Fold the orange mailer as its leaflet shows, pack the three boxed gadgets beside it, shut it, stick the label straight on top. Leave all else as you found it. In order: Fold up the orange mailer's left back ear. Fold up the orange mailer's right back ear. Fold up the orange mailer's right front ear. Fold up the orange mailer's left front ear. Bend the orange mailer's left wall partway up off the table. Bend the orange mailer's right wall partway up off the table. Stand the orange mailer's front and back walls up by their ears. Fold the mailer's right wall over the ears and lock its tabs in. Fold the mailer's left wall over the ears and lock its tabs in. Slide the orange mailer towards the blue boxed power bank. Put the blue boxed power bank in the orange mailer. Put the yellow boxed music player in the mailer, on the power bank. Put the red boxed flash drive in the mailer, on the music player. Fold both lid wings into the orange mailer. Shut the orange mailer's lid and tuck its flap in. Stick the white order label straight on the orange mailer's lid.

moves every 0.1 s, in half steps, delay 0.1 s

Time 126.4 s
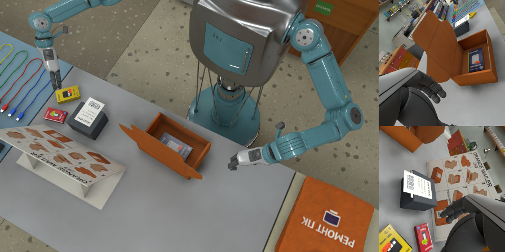C567 R358788427477597492531500405088t515495624i522598625m504598625e415744495 L540776333500600500599500512054t515488625i521419626m504419625e621755366

R500504500 L500504500
R500514500e499518496 L500514500501500498500e496516499
R498532499503500499500e501544492 L500532500e497532497
R498548499e501564492 L498548499e501544496
R499556497e502570494 L499554497e505546497
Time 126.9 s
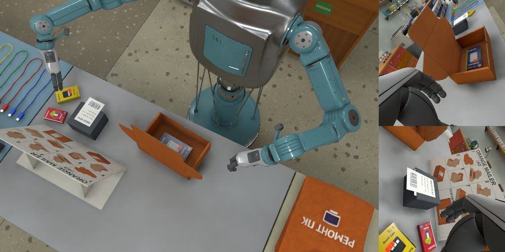C567 R358795427477597493531500405088t515495624i522598625m504598625e415752493 L540783333501600500599499512054t515488625i521419626m504419625e621761366

R500552500e501564498 L501550498e505544497
R500546500e500560500 L502546501e506542496
R500544500e500560500 L500544500e506540496
R500538500e500558500 L500538500e506538494
R499522502e497548501 L500522500e504530493
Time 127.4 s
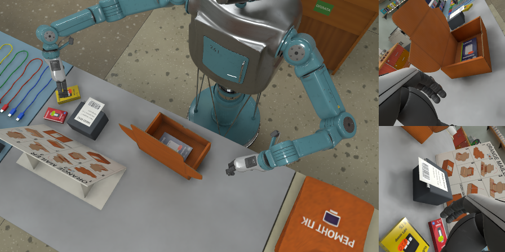C567 R358807427477597493531501405088t515495624i522598625m504598625e415768493 L540795333501600500599499513054t515488625i521419626m504419625e623772364

R501506503497500501500e499528502
hold
R500498500500500500500
hold
hold
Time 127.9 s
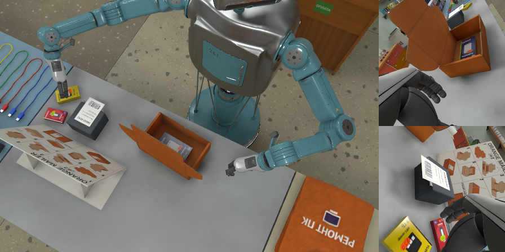C567 R358808427477597492531500405088t515495624i522598625m504598625e415771493 L540796333501600500599499512054t515488625i521419626m504419625e623774364

R501534503
R500564506
R499570504
R499558502
R499550502
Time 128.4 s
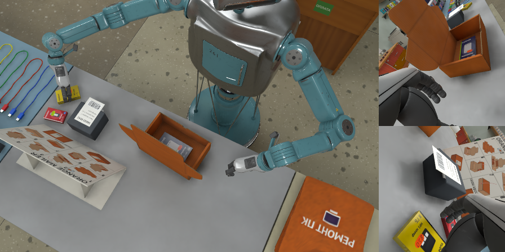C567 R357821428477597493531500405088t515495624i522598625m504598625e416776492 L540796333501600500599499512054t515488625i521419626m504419625e623774364

R500544500
R500528500
hold
hold
Rt500503500i500497500m500497500
Rt500509500i500492500m500492500
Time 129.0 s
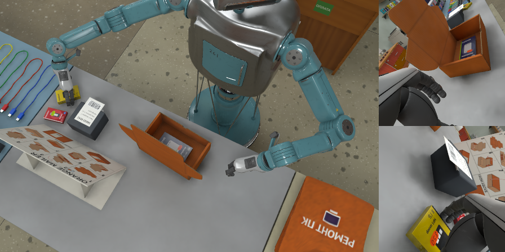C567 R357827428477597492531500405087t515496624i522598625m504598625e417778491 L540796333501600500599499512054t515488625i521419626m504419625e623774364

Rt500512500i500488500m500488500
Rt500512500i500488500m500488500
Rt500512500i500488500m500488500
Rt500501500i500499500m500499500
Rt500507500i500497500m500499500
